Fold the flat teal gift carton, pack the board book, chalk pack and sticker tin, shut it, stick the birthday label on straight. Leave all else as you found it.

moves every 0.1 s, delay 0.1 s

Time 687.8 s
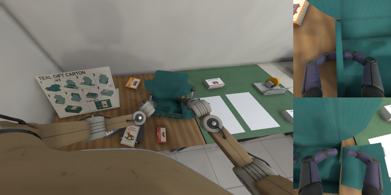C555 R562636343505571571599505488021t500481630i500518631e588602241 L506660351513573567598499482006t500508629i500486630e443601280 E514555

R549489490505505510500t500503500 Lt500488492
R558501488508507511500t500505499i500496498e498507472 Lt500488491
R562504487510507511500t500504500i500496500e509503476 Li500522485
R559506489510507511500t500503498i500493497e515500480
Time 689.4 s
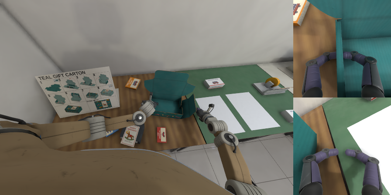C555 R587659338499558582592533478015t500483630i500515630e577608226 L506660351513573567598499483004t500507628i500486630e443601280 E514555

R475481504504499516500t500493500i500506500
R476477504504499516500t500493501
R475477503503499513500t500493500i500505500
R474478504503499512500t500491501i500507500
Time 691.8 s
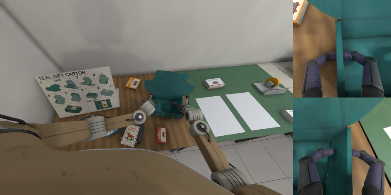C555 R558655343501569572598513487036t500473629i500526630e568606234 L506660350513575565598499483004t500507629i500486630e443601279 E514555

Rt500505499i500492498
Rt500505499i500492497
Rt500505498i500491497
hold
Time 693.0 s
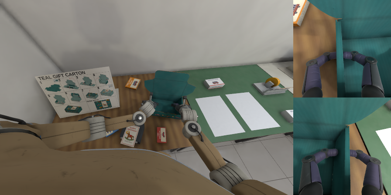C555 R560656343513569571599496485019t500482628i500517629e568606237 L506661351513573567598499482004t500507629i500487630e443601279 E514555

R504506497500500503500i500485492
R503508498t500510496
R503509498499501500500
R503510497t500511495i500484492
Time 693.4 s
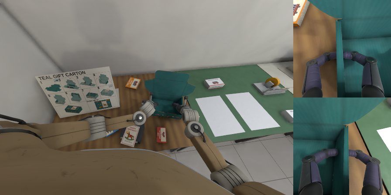C555 R560656343511569572599500485018t500482628i500517629e568606236 L506661351513573567598499482004t500508629i500487630e444601280 E514555

hold
R503510497t500512495i500483491
Ri500482490
Rt500513494
R500499500500500500500i500481489
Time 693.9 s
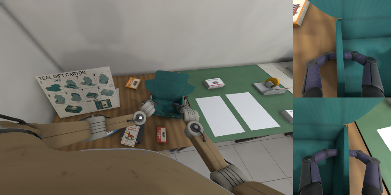C555 R560656343511569572599501484018t500482628i500517628e568606236 L506661351513573567598499482004t500508629i500487630e444601280 E514555

hold
hold
Rt500515493i500479488
R499499499500500500500
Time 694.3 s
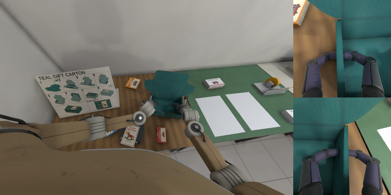C555 R560656343510569572599501485017t500483628i500517629e568606236 L506660351512573567598500482004t500507629i500487630e443601279 E514555

hold
hold
hold
hold
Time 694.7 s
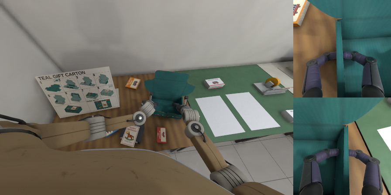C555 R560656343510569572599502485015t500485629i500517629e568606236 L506660351512573567598500482004t500507629i500487630e443601279 E514555

R500502499500500499500i500478486
R502507498499500498500
R503509497t500507496i500487493
Rt500501500i500498500
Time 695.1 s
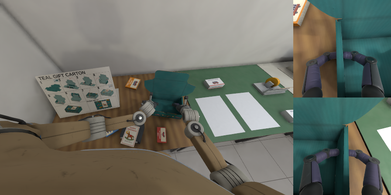C555 R560656343510569572599501485015t500485628i500516629e568606236 L506661351512573567598499482004t500508629i500487630e444601280 E514555

Rt500502500i500495499
R502507497t500508497i500488495
Rt500515492i500481489
Ri500481489
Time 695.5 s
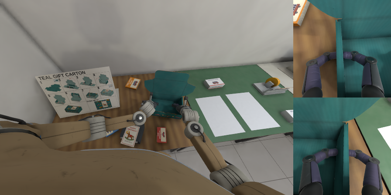C555 R560658342511569571599501485016t500483629i500515629e568606236 L506660351512573567598499482004t500508629i500487630e444601279 E514555

R502504498t500517491i500479488
hold
Ri500479488
hold
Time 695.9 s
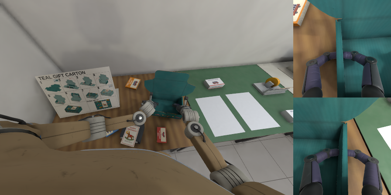C555 R561658343511569572599501484009t500487628i500513628e568606236 L506660351512573567598500482004t500507629i500487630e443601279 E514555

Rt500511494i500481489
R498503498
hold
hold
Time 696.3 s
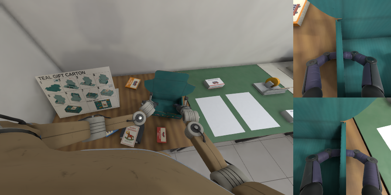C555 R561658342511569571599500484005t500490628i500512628e568606236 L506660351512573567598500482004t500507629i500487630e443601279 E514555

hold
R498507498
R498511498
R498514498
R499514498t500508495i500484491
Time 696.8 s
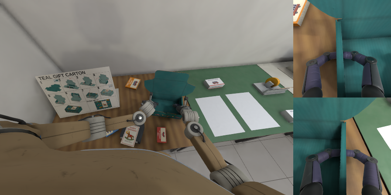C555 R561659343511569572599500484005t500490627i500512628e568606236 L506661351512573567598500482004t500507629i500487630e443601280 E514555

R499514497t500503499i500494498
Rt500499500i500501500
Rt500496500i500503500
hold
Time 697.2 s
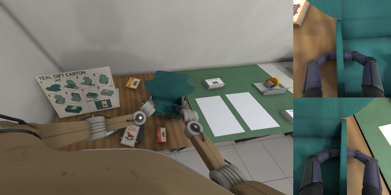C555 R561660343511570570599500485006t500490627i500513628e567606237 L506661351513573567598499482004t500507629i500487630e444601280 E514555

hold
hold
hold
R501504499t500499501 L496505499
R501499498t500496501i500502500 L497503499t500488492i500520487
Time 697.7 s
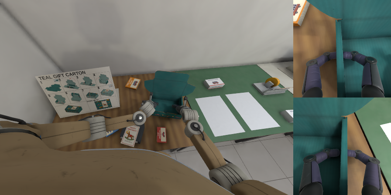C555 R561661342510572568599500485012t500487627i500515628e567606238 L506661351512573567598500482004t500507629i500487630e444601280 E514555

R500490496t500495502i500503502 L497502498t500490493i500517489
R500478495504498499500t500493502i500506502 L497501498t500492495i500515491
R499461493503495499500t500494502i500506502e514503487 L497500498t500493495i500514492
R501450490502492500500t500495501i500506501 L496500499t500491494i500515491
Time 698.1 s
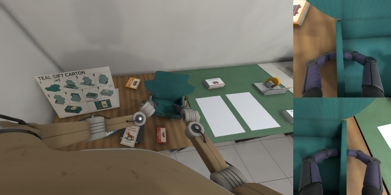C555 R561656340510571570599500486020t500481629i500518629e568607234 L506660350512572568598500482004t500508629i500487630e443601279 E514555

R513453486502491501500t500495501i500505501 L493501502504504500500t500488491i500521486
R528462484503492501500t500496500i500504500 L488500506503507500500t500487491i500522485
R536469483503493501500t500495500i500505500 L485500508503509500500t500486491
R539472482503494501500e492501492 L484500509503510499500t500487492i500521487
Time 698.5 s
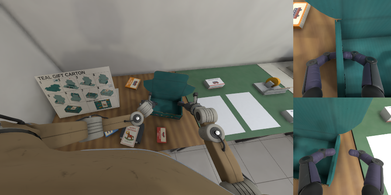C555 R566638336501569573600501498032t500475630i500524631e574608226 L504659351515572568597500478005t500508629i500487630e439602279 E514555

R528483485501496501500 L488500507t500494497i500510495
R512494492 L494499503502500499500t500501500i500501500
L497495500502497500500t500503500i500498500
R500499500500500500500 L498489498502497500500t500500499i500500499
